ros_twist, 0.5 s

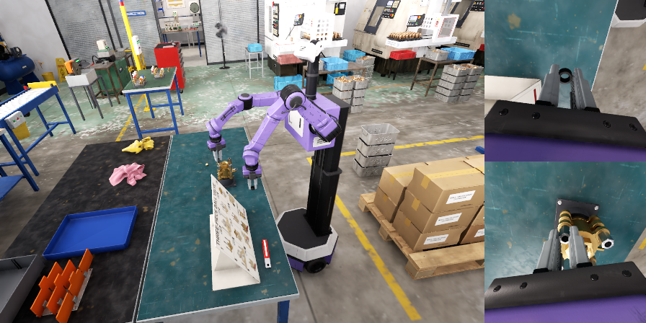R 600 -32 161, 0 0 -100, -98 -21 0, 16. L 460 211 102, 0 0 -100, -98 21 0, 21. Base. Camera 734 1254 982, -18 -81 -55, -97 25 -6

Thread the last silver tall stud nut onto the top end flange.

right_twist: {linear: {x: -0.001, y: 0.001, z: -0.001}, angular: {x: 0.00, y: 0.00, z: -2.08}}
right_gripper: {position: 0.000}
left_twist: {linear: {x: 0.000, y: 0.000, z: 0.000}, angular: {x: 0.00, y: 0.00, z: 0.00}}
left_gripper: {position: 0.011}
cmd_vel: {linear: {x: 0.000, y: 0.000}, angular: {z: 0.000}}
